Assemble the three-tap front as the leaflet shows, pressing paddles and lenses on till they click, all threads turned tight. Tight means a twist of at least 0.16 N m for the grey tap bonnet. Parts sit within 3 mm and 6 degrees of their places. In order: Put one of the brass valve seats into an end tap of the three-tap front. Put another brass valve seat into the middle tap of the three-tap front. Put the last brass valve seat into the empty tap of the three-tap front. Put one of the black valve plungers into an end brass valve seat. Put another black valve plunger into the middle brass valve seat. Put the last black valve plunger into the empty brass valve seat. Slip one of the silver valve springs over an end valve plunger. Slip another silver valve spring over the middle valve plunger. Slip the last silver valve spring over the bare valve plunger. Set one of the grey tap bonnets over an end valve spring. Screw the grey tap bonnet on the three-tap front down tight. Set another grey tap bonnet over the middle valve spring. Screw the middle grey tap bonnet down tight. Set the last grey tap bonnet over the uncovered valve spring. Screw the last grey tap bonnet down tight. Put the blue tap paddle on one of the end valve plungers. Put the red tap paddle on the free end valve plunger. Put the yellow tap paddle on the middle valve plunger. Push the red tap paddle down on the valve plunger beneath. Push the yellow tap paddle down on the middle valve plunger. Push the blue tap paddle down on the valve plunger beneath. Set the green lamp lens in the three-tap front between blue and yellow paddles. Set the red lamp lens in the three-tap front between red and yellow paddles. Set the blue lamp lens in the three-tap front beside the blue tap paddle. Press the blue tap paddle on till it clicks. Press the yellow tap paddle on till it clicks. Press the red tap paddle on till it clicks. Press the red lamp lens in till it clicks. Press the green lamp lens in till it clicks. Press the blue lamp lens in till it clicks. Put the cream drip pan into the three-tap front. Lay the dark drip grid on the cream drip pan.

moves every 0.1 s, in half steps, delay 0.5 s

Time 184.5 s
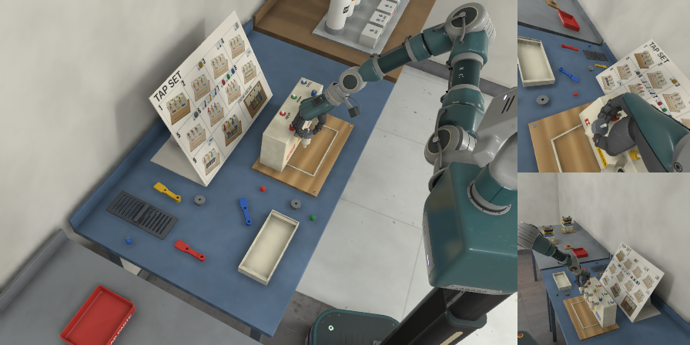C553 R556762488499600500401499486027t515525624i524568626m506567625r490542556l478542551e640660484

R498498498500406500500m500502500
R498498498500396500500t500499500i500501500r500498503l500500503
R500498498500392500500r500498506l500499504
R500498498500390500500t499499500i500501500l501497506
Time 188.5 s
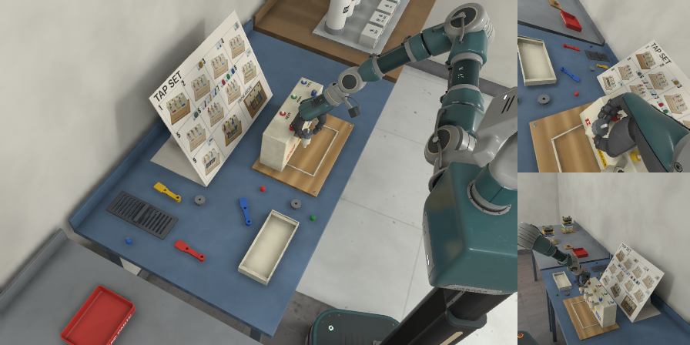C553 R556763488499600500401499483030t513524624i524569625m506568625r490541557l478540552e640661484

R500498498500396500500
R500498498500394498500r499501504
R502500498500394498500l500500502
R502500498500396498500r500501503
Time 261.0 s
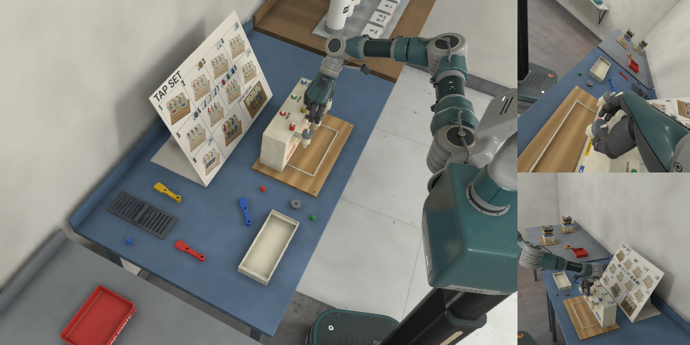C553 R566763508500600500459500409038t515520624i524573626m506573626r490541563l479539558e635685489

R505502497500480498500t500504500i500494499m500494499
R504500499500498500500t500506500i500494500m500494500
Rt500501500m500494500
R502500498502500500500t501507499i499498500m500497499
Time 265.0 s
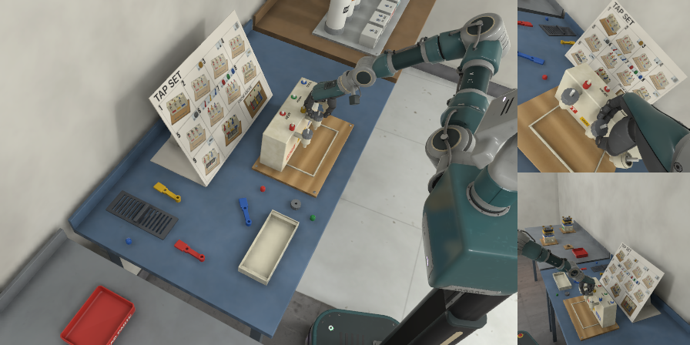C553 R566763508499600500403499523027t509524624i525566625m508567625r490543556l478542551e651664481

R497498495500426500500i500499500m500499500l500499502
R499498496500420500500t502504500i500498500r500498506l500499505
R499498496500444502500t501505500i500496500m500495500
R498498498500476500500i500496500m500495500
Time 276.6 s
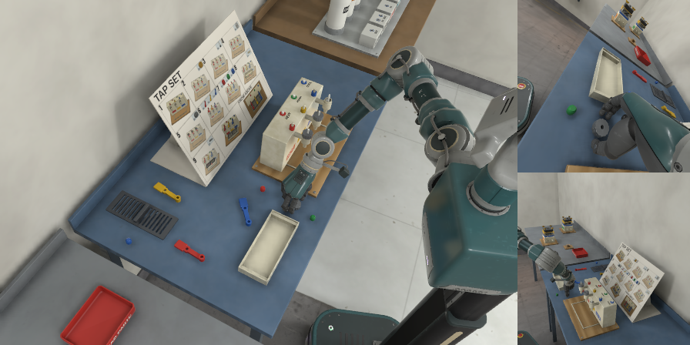C553 R549803447500600500432500427046t515516624i524577626m506578625r490541566l479539560e616697489

Rt500504500i500494500m500495500
Rt500504500i500494500m500495500
Rt500499500i499499500m500495500
Rt500503500i499497499m500499500
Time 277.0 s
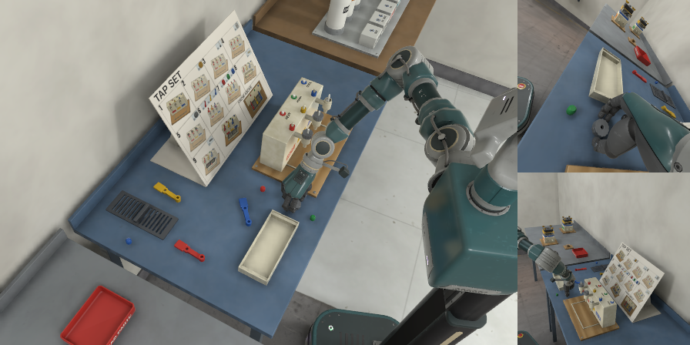C553 R549803447500600500432500427034t515521624i524569626m507571625r490541566l479539560e616697489

Rt501512498i499494498m500497498r500500498l500501498
Rt502519495i499491497m500495497r500500497l501500497
Rt502517496l501500497
Rt502517496i498490497m499493498r500500497l501500497
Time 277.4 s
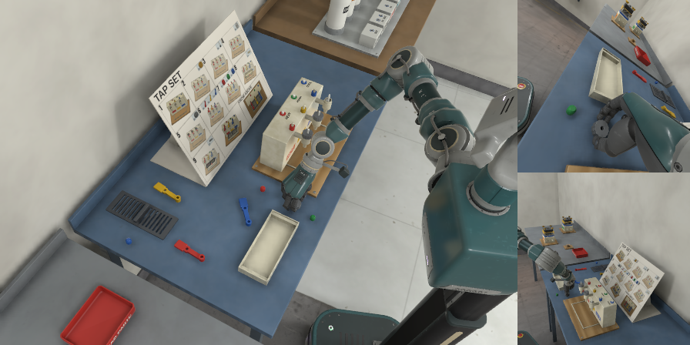C553 R549803447500600500432500427029t515521625i524564626m507566626r490541566l479539560e616697489

Rr499500497
Rl500500498
R501498496r500500497l500500498
hold
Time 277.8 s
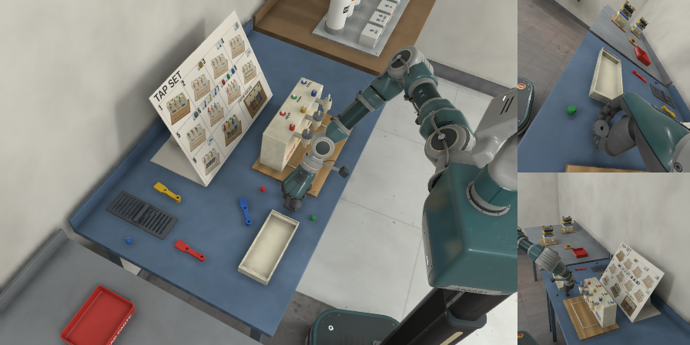C553 R549803448500600500432500427026t515524624i524564626m507566625r491541564l479539558e616697489

Rt501516496r500501497l500501498
hold
hold
R499498496r500501498l500501499
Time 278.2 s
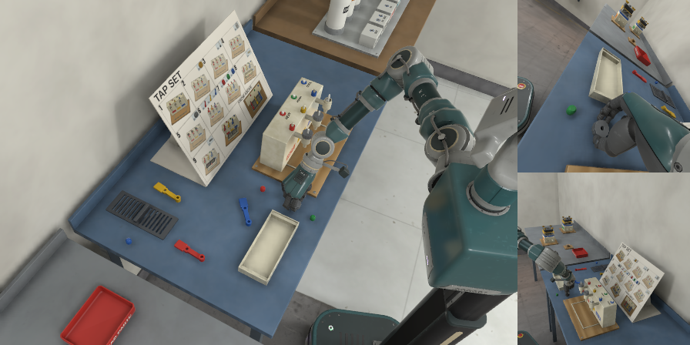C553 R549803447500600500432500427026t515524624i524564626m506566625r490540560l479539554e616697489

hold
hold
Rr499501499l500501499
R503496497
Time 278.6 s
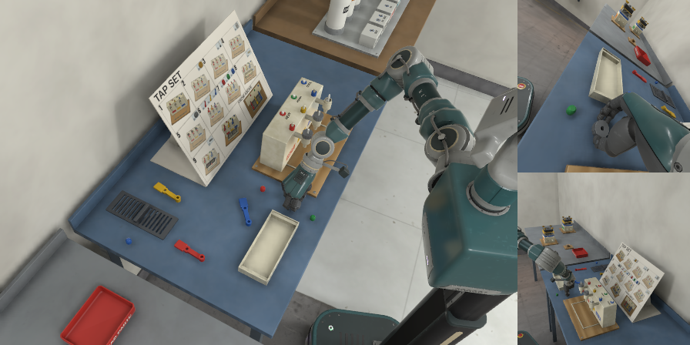C553 R549803448500600500432500427026t514524624i524564626m506566625r490541558l479540553e616697489

R504486501
R508472508
R514452520500498502500
R523438534500494500500
R530424548500492500500
R534416557500490500500t502518495m500493497r500501500
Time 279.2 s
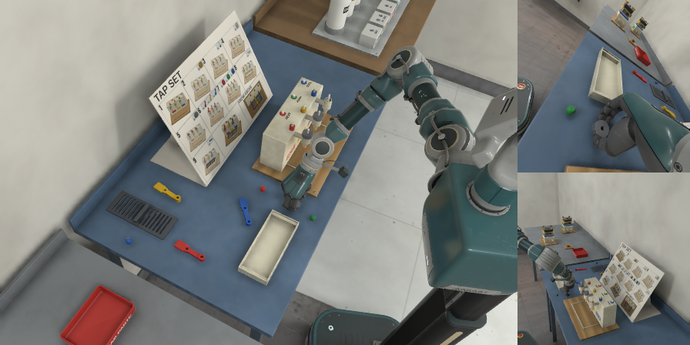C553 R549803447500600500432500427026t514524624i524564626m506566625r490543556l478542551e617697489

R537414562500490500500t502520495i498488497m500492497
R537416562500490500500t502522494i498487496m500491496
R539418564498490500500
R539418564498488498500t503522494e555466484
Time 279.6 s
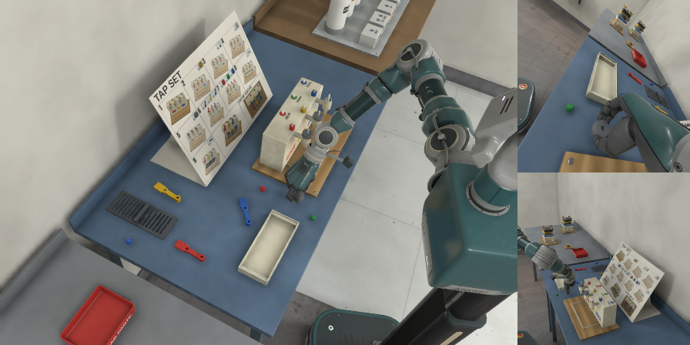C553 R552794452500600500433500425026t514524624i524564626m506566625r489543556l478542551e622691490

R538418566500488498500m500491497
R538420566500490498500
R538420566500490498500
R537422562500490500500
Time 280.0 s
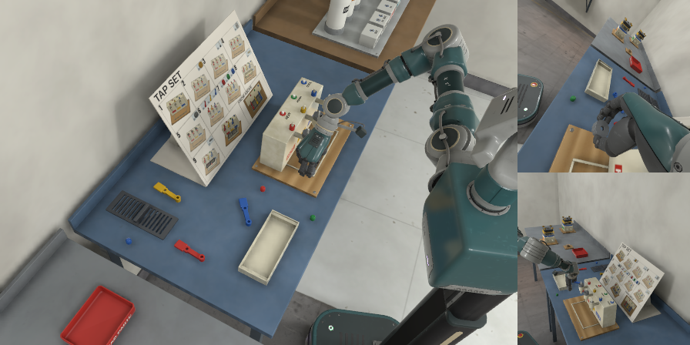C553 R560775467499600500440500420025t514524624i524563626m506565625r490543556l478542551e638675487

R533432555500492500500
R527444545
R518462531500498498500
R511478517t502519496i498490497m500493498
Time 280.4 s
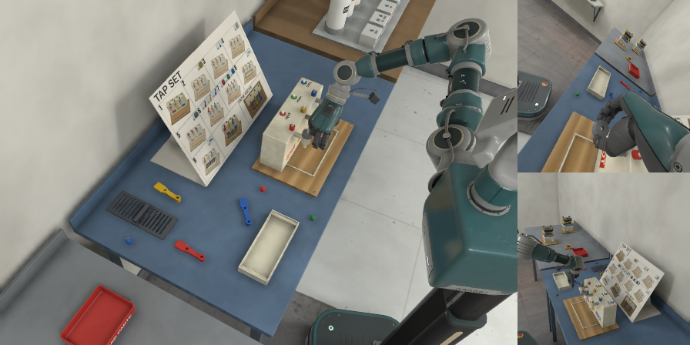C553 R568760480500600500445500416025t514524624i524563626m506565625r490543556l478542551e646671484

R505490505t502516496m500494498
hold
hold
Ri499491497
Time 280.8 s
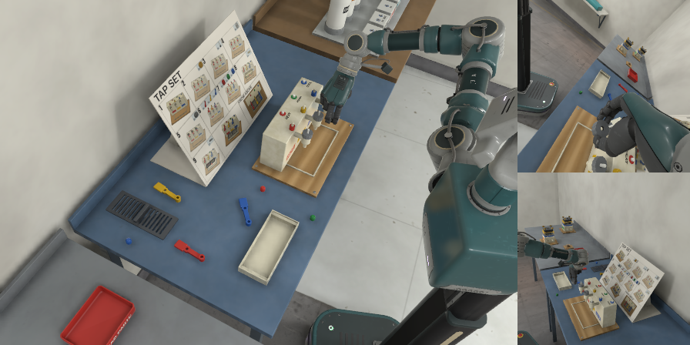C553 R575744493500600500450500413025t514524624i524563626m506565625r490543556l478542551e652667481

hold
hold
R498502498
hold
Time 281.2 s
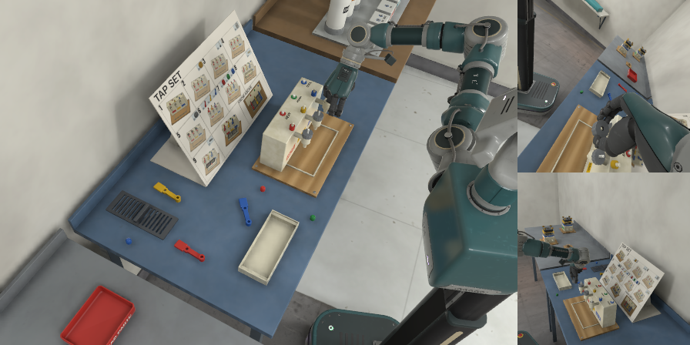C553 R576742494500600500451500413026t514523624i524563626m506565625r490543556l478542551e652667481

hold
hold
hold
R502500500500498500500
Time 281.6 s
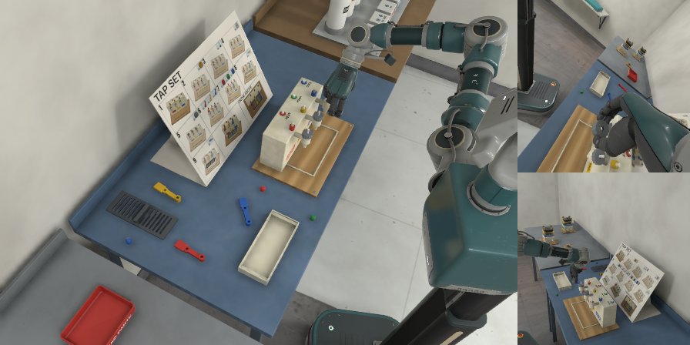C553 R576742494500600500451500413026t514524624i524563626m506565625r490543556l478542551e652667481

R503504507500496502500
R503510513500494502500e492524508
R503516521500492502500e491536510
R504520528500490502500e485540513
R503524531498486502500e474536515
R502526535500482502500e470540516
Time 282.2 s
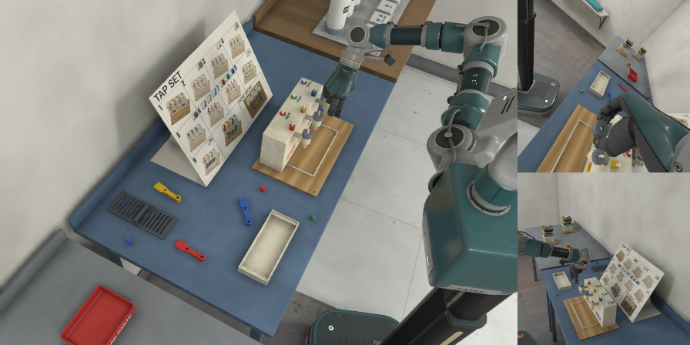C553 R576743494500600500451500413026t514524624i524563626m506565625r490543556l478542551e652667481

R502524537500480502500e468544515
R500520537500478502500e459540517
R497518538500476500500
R497510540500476500500
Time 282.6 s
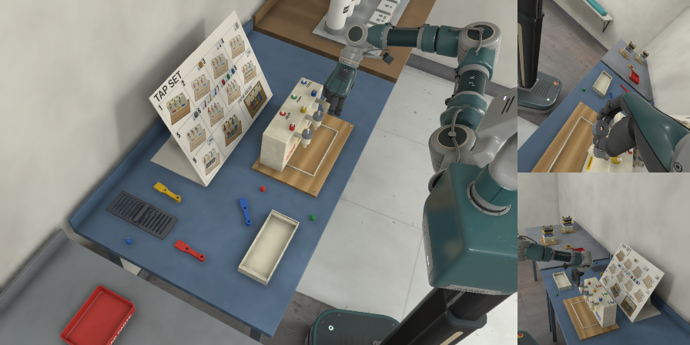C553 R577747500498600499457499410026t514524624i524563626m506565625r490543556l478542551e649675484

R495500538502476498500t503517496i498490497
R497490538502476498500
R497482538502478498500e446516510
R498474536502482498500e449512507
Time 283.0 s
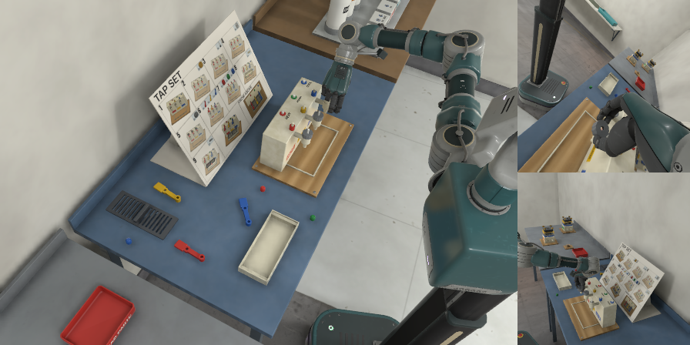C553 R577752508497600498472497404026t514524624i524563626m506565625r490543556l478542551e641682487

R499470531503484497500t502520495i498489497m500493497
R502466527503486497500m500492497
R503468521502488498500t503523494i498487496m500491497e467500501
R505472515502492498500t503522494e475498501
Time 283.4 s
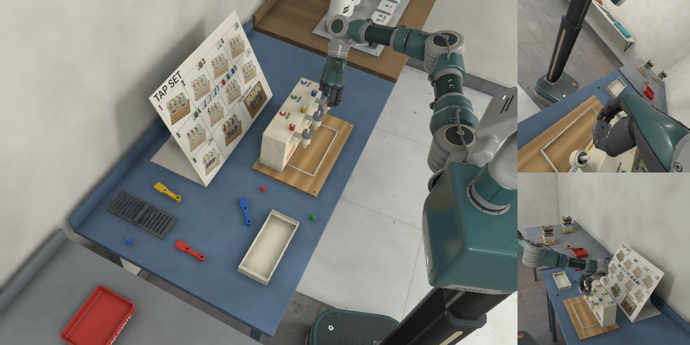C553 R576752516498600498487497401026t515524624i524563626m506565625r490543556l478542551e633683489

R504480509502496498500t502516496i498490497m501494498e481498502
R503488503502498500500e485500501
R502496498e489500502
Re489502502
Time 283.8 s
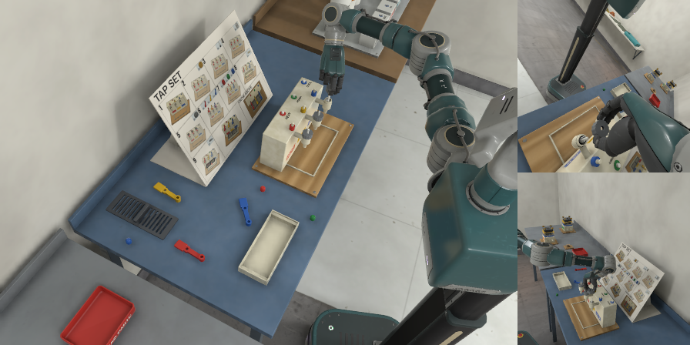C553 R576746524500600499499499400026t515524624i524564626m506565625r490543556l478542551e625685490

Re491502502
Re491502502
hold
hold
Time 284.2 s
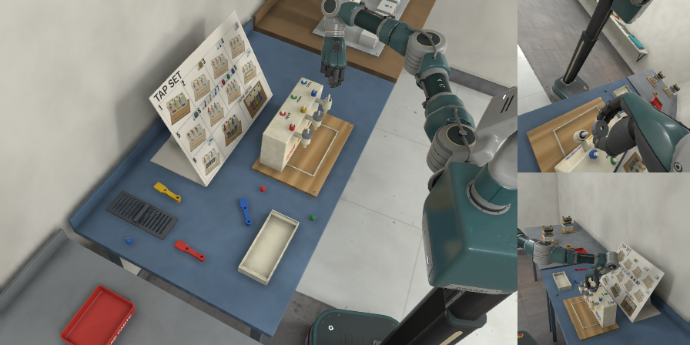C553 R577742527500600500503500400026t515524624i525563626m507565625r490543556l478542551e622684490

R503512495
R505528495500498500500
R505536495
R503538497
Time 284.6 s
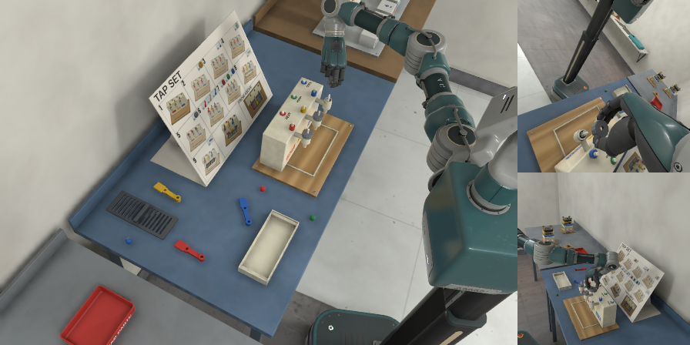C553 R576742527500600500503500400026t515524624i525563626m507565625r490543556l478542551e622684490

R501534496
R501526496
R503514497
hold
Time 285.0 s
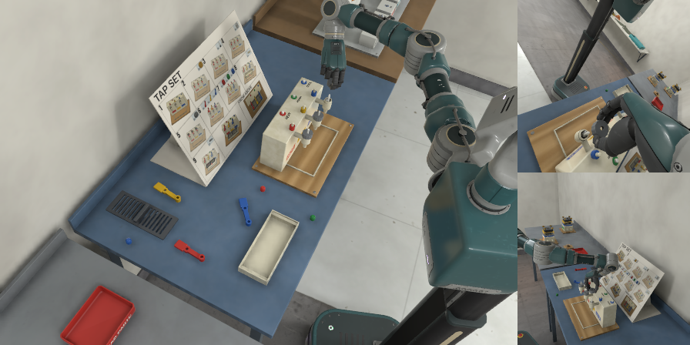C553 R577745527500600500504500400026t515524624i525563626m507565625r490543556l478542551e622685490

hold
hold
hold
R503498495
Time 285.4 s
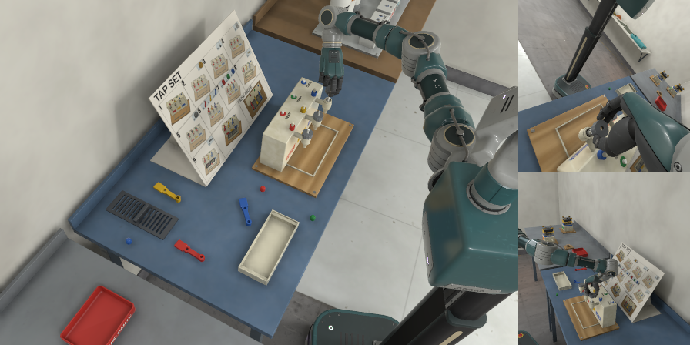C553 R577753527500600500504500400026t515524624i525563626m507565625r490543556l478542551e620686490

R503496495
hold
R503496495
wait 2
R503504497
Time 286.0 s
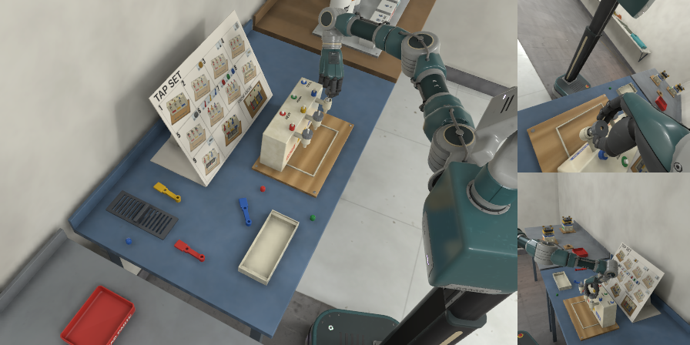C553 R577753527500600500504500400026t515524624i525563626m507565625r490543556l478542551e620686490

R503512497
R503514497
R503512497
R501510494
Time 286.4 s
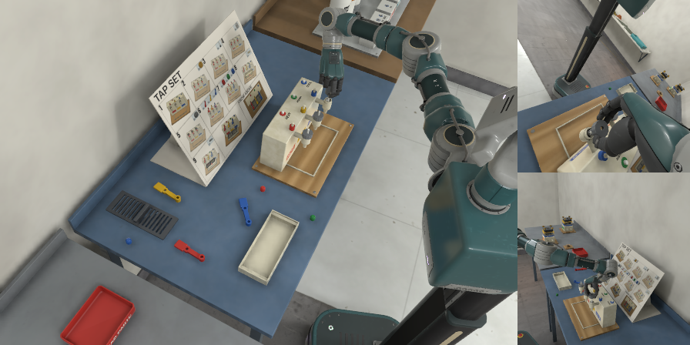C553 R577753527500600500504500400026t515524624i525563626m507565625r490543556l478542551e620686490

R501508494
R503508497
R503508497
hold
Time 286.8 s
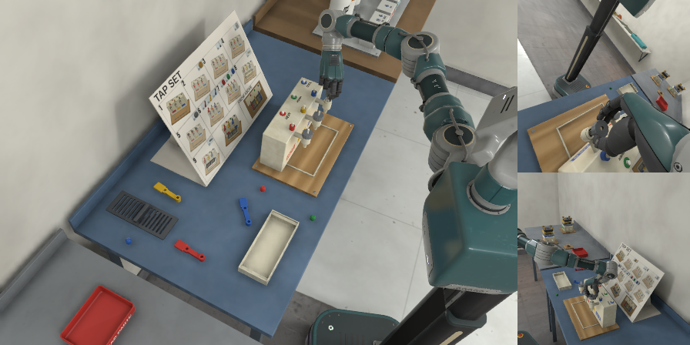C553 R577755527500600500504500400026t515524624i525563626m507565625r490543556l478542551e620686490

hold
hold
R503504497
R502510498
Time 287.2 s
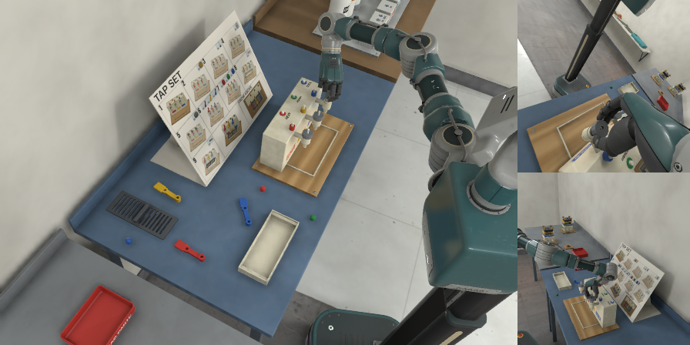C553 R577758527500600500504500400026t515524624i525563626m507565625r490543556l478542551e619687490

R502512498
R503512497
R503508495
R501504494500508500500
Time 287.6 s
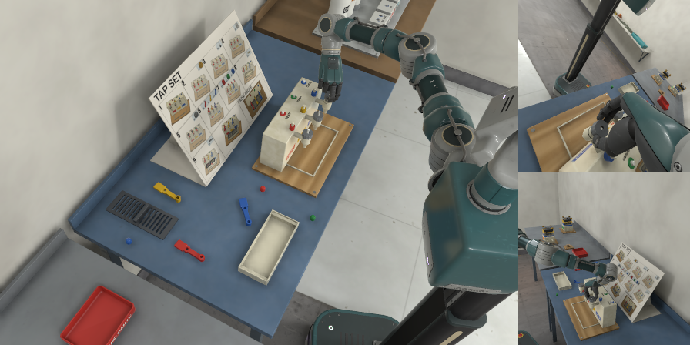C553 R577758527500600500504500400026t515524624i525563626m507565625r490543556l478542551e619687490

R501500494500546500500t503518496
R501500494502588500500t503521494i498489496m499493497
R501500496502610500500t503523494i497488496m499492497
R501500496500616500500t504524493i497488496
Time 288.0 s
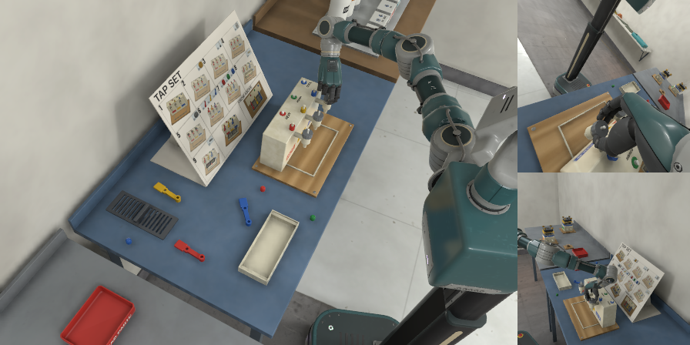C553 R577761527500600500504500400026t515523624i525563626m507565625r490543556l478542551e617688490

R498500498500618502500e599468481
R500500498500618502500
R500500498500618502500
R500500500500612500500
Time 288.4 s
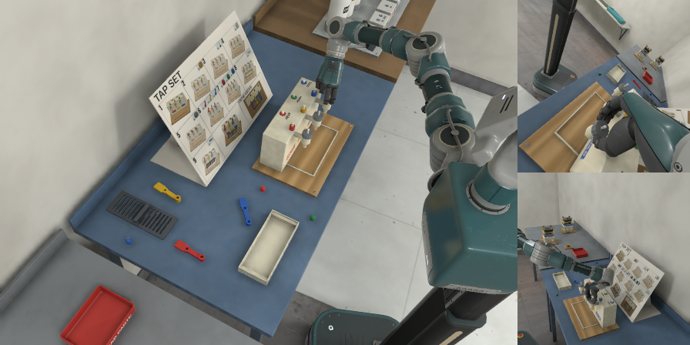C553 R577762527501600501454501411025t514524624i524563626m506565625r490543556l478542551e629684489

R500500498502592502500
R502500498502570502500
R502500500500560500500
R502500500500556498500t504519495i498488496e469446499
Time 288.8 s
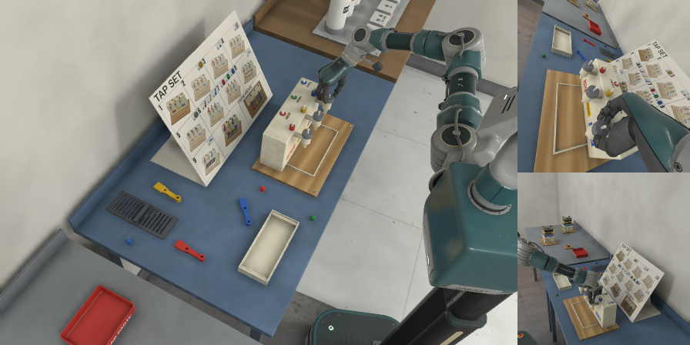C553 R577762527501600500406501466025t514524624i524564626m506566625r490543556l478542551e645678486

R502500498500538500500t501508499i499495499m500496499
R501498496500518500500t499500500i499500500m500501500
R503500497500504500500t499499500i500501500
R503500497502496500500t500499500i500502500m500502500
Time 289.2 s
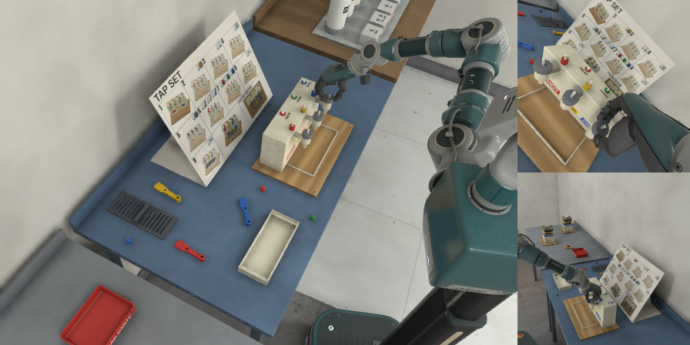C553 R576762528500600500405500531025t515525624i524564626m506566625r490543556l478542551e651665481

R501498496500490500500t500498500i500502500m500502500
R501498496500486500500t500495500i500504500m500505500
R499500496500470500500t500496500i500507499m500506500r500499502l500500503e526550502
R499498496500450500500t500499500m500504500r500498506l501498505
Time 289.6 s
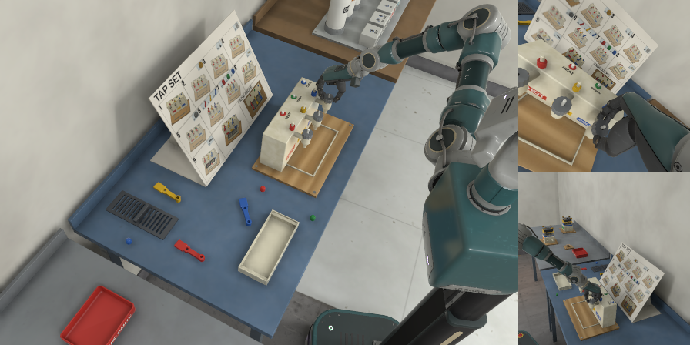C553 R576761528500600500412500547028t515523624i524566626m506567626r490543556l478542551e647659481

R497498495500438500500i500503499m500501500r500499504l501497505
R499498496500428500500i500499500r500498506l501498504
R499498496500410500500i500499500r500499505l500500503
R499498496500394500500l500500502
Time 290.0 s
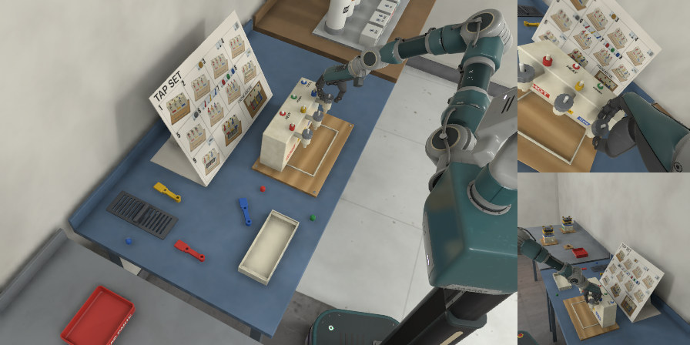C553 R577762528500600500407500536037t515519624i524571626m506572626r490543556l478542551e652664481

R499498496500386500500r500500502l500500502
R501498496500384500500l501500501
R501496494500384500500l501500501
R503498495500384498500
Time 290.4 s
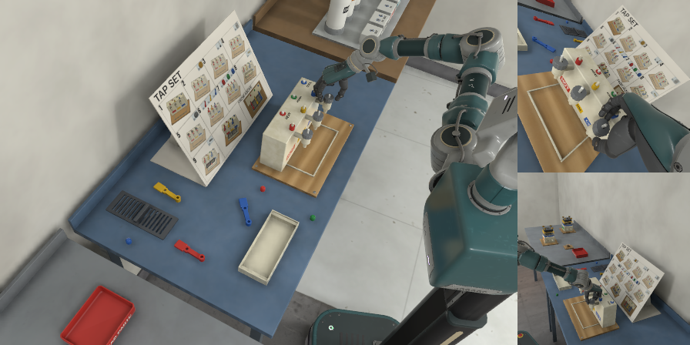C553 R577762527500600500401500483038t515520624i524573625m506574625r490540564l478539557e652678483

R503498495500384498500
R505500495498384498500
R505500495499384496500
R505500497501396496500t500504500i500496500m500496500
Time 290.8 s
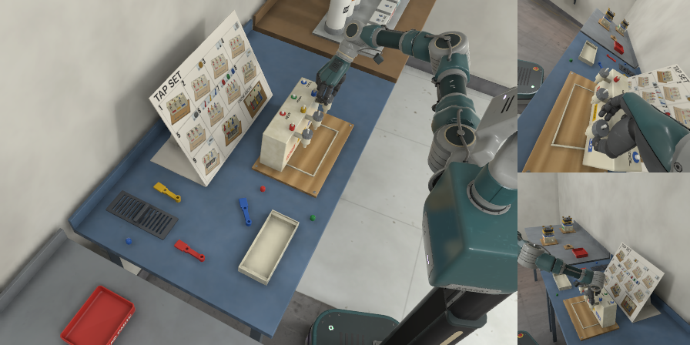C553 R577762527499600500438500422038t515520624i524573625m506574625r490540566l478539559e638683488

R505498497500434498500t500505500i500495500m500495500
R505500497500474498500t500505500i500495500m500495500
Rt500499500i500495500m500495500
R503500495502502498500i500495500m500495500
